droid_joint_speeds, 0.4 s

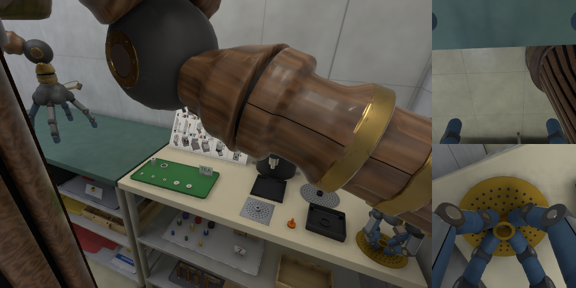R joints 103 77 -106 102 73 -77 -23, 425 -695 21, 0 0 -100, 91 42 0, 22, tips 0 -21 178, 21 -1 178, 1 20 178, -20 0 178. L joints 102 108 -107 142 -93 65 -9, 354 474 189, 1 0 -100, 68 -74 0, 195, tips 0 110 179, 110 0 179, 0 -110 179, -110 0 179. Torso joints 363. Base. Camera -147 -403 548, 82 34 -46, 39 -92 2

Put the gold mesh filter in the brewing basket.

[0.00, 0.13, 0.12, 0.13, 0.17, -0.08, 0.06, 0.96, 0.000, 0.000, 0.000, 0.000, 0.000, 0.000, 0.000, 0.000, 0.000, 0.000, 0.000, 0.000, 0.00, 0.00, 0.00, 0.00, 0.00, 0.00, 0.00, 0.00, 0.000, 0.000, 0.000, 0.000, 0.000, 0.000, 0.000, 0.000, 0.000, 0.000, 0.000, 0.000, -0.001, 0.000, 0.000, 0.000]
